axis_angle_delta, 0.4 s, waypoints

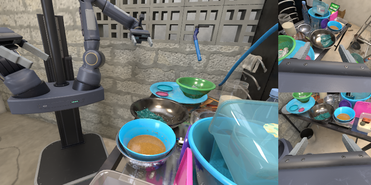R 422 -28 1035, 21 79 -57, 96 -28 -3, 99. L 227 439 1075, 87 -18 -45, -18 -98 4, 82. Camera 946 57 1108, -83 42 -37, 44 90 3

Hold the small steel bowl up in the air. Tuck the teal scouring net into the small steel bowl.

right position: 1.7 6.8 -3.0; rotation: -0.85 0.07 0.52 7.9; gripper: 6.5
left position: 6.4 1.5 -3.2; rotation: 0.78 0.31 -0.55 16.8; gripper: 3.2
